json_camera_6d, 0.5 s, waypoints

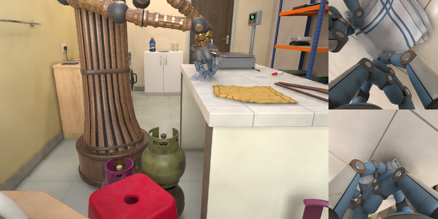R 255 -198 1282, 29 80 53, -94 12 33, 0, tips 0 -7 176, -26 0 110, -2 13 179, 16 0 142. L 281 -226 1367, 10 99 -7, -94 12 33, 0, tips 0 5 175, -26 0 111, 3 -15 180, 16 0 142. Camera 1072, 0 -95 -31
{"right": {"position": [0.255, -0.198, 1.282], "rotation": [-0.198, 0.595, -0.779, -0.937, 0.118, 0.328], "gripper": 0.000, "thumb": [0.000, -0.007, 0.176], "index": [-0.026, 0.000, 0.110], "middle": [-0.002, 0.013, 0.179], "ring": [0.016, 0.000, 0.142]}, "left": {"position": [0.281, -0.226, 1.367], "rotation": [-0.335, -0.034, -0.941, -0.936, 0.121, 0.329], "gripper": 0.000, "thumb": [0.000, 0.005, 0.175], "index": [-0.026, 0.000, 0.111], "middle": [0.003, -0.015, 0.180], "ring": [0.016, 0.000, 0.142]}}

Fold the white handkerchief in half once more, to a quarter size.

{"right": {"position": [0.255, -0.198, 1.282], "rotation": [-0.198, 0.594, -0.779, -0.937, 0.118, 0.328], "gripper": 0.000, "thumb": [0.000, -0.001, 0.172], "index": [-0.025, 0.000, 0.113], "middle": [0.000, 0.003, 0.174], "ring": [0.022, 0.000, 0.134]}, "left": {"position": [0.281, -0.227, 1.368], "rotation": [-0.336, -0.034, -0.941, -0.936, 0.122, 0.329], "gripper": 0.013, "thumb": [0.000, 0.008, 0.175], "index": [-0.026, 0.000, 0.114], "middle": [0.000, -0.026, 0.180], "ring": [0.022, 0.000, 0.134]}}
